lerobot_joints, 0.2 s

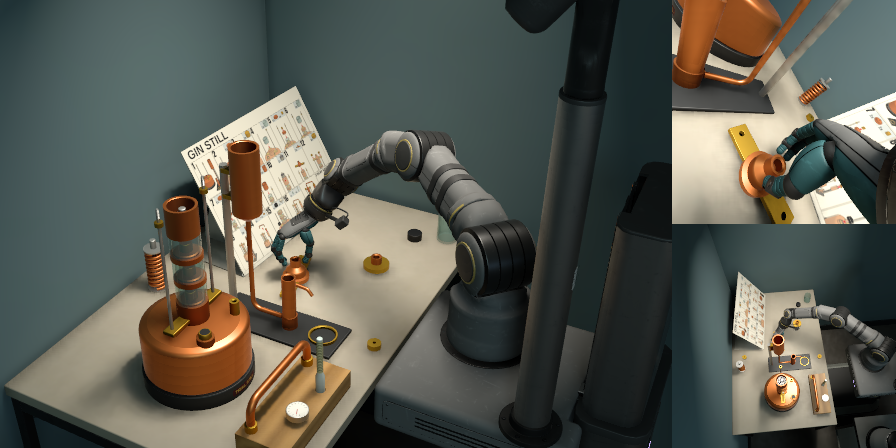R joints 44 72 15 57 31 45 -95, 561 -241 792, -1 0 -100, 84 55 -1, 32, tips 13 17 104, 18 61 105, 3 62 105. Torso joints 575. Base. Camera -235 1093 1841, 39 -75 -53, -89 -46 0
{"j1.pos": 44.0, "j2.pos": 72.5, "j3.pos": 14.6, "j4.pos": 57.0, "j5.pos": 30.7, "j6.pos": 44.8, "j7.pos": -94.8, "grip.pos": 40, "thumb_x.pos": 12.9, "thumb_y.pos": 17.2, "thumb_z.pos": 104.1, "index_x.pos": 17.8, "index_y.pos": 61.5, "index_z.pos": 105.1, "middle_x.pos": 3.3, "middle_y.pos": 61.9, "middle_z.pos": 105.1, "t1.pos": 575.4, "forward.pos": 0.0, "left.pos": 0.0, "turn_left.pos": 0.0}

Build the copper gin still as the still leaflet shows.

{"j1.pos": 44.0, "j2.pos": 73.2, "j3.pos": 14.7, "j4.pos": 56.5, "j5.pos": 30.7, "j6.pos": 44.5, "j7.pos": -95.2, "grip.pos": 16, "thumb_x.pos": 12.9, "thumb_y.pos": 27.2, "thumb_z.pos": 104.1, "index_x.pos": 17.8, "index_y.pos": 50.5, "index_z.pos": 105.1, "middle_x.pos": 3.3, "middle_y.pos": 49.9, "middle_z.pos": 105.1, "t1.pos": 575.5, "forward.pos": 0.0, "left.pos": 0.0, "turn_left.pos": 0.0}
